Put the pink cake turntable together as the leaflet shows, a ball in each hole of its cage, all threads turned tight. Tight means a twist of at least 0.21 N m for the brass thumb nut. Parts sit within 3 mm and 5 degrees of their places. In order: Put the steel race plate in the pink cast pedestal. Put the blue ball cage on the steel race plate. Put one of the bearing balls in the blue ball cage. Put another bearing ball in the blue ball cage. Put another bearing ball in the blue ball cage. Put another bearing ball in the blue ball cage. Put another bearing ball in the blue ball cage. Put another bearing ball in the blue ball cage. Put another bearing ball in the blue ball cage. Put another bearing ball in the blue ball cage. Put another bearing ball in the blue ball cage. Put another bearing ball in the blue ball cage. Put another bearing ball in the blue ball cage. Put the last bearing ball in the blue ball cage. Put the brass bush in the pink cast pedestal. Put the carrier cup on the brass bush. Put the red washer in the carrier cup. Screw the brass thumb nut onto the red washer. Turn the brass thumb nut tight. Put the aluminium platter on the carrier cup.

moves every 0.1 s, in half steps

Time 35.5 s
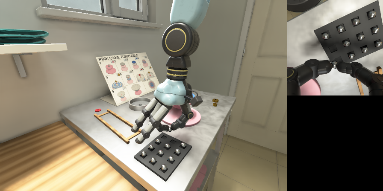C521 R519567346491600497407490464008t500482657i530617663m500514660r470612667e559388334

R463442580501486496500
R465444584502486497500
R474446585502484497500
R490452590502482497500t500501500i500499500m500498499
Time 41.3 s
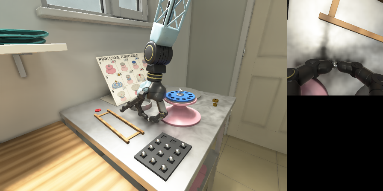C521 R502578377484599497416488552008t500482658i530625657m500514661r470625657e553405348

Ri500494505r500493506
Rt500502499m500496498r500493506
R500494500500502500500i500495504r500492506
R502476501i500494505r500493505
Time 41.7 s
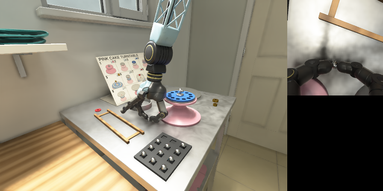C521 R502577377484599497416488553008t500482658i530619662m500514660r470618663e554404347

R503452502i500494505r500494504
R511426506500502497500i500495503r500496503e516446459
R523410512499508494500i500499500r500497502e518436446
R539406522499514492500i500500499
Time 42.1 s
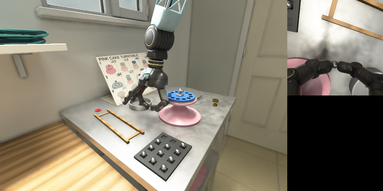C521 R505563379486599498417489555008t500482658i530613666m500514660r470612667e557394340

R553412532497518488500i500498501
R563424539496522485500
R572438544495526484500
R577456547493528482500
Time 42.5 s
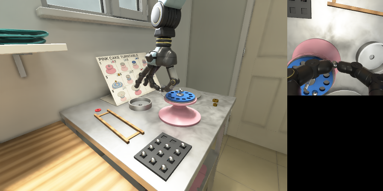C521 R519546386494600497427498568008t500482658i530611667m500514660r470611668e563383332

R577474550493528482500
R569498544494524485500
R556516535494520488500
R539530524497514490500
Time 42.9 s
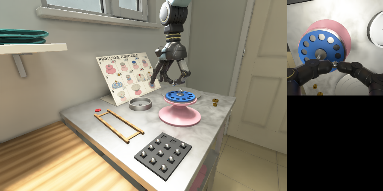C521 R534544395503600492441508580008t500482658i530611667m500514660r470611668e564385335

R524534515498508493500
R511532506500504497500
R505522504
R503510500
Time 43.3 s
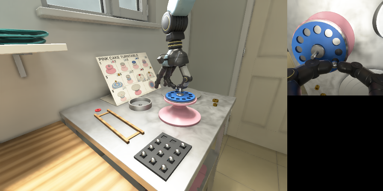C521 R537550398506599491445510583008t500482658i530611667m500514660r470611668e561389338

hold
hold
hold
R500508503
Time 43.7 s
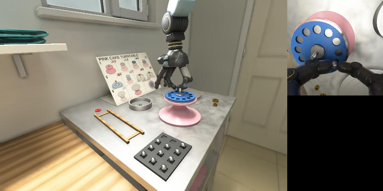C521 R537551398506599492444510583008t500482658i530611667m500514660r470611668e561389338

R500516503
R500512503
hold
hold
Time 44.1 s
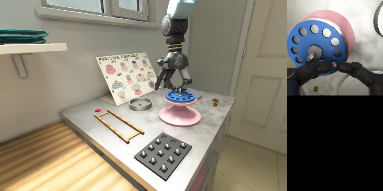C521 R537553398506599492444510583008t500482658i530611667m500514660r470611668e561391340

hold
Rm500498499
R500500500500502500500t500501500m500499500
Rt500499500m500501500
R500496500
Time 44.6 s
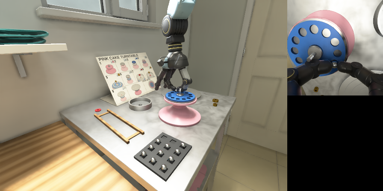C521 R537553398506599492445510583008t500482658i530611667m500514661r470611668e560391340

R501478498t500498500m500501500
R498456493500498500500t500496500i500507496m500505500r500507495
R487438478i500510493m500506500r500510493
R477432458502500501500i500510492r500511492e507454440
